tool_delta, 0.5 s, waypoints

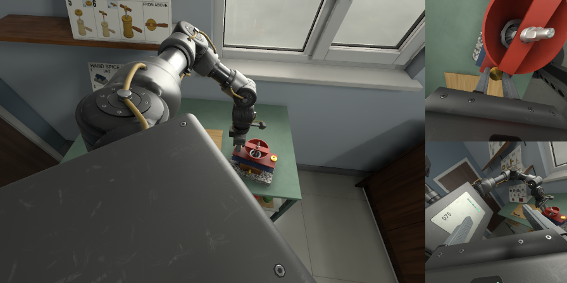R 321 226 -3, -79 7 61, 59 36 72, 110. L 117 699 482, 4 100 -1, -18 -1 -98, 27. Head 60 54. Camera 828, 0 81 59, 100 0 0

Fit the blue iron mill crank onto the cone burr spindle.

R500500500 L499500490500500499509 E498500
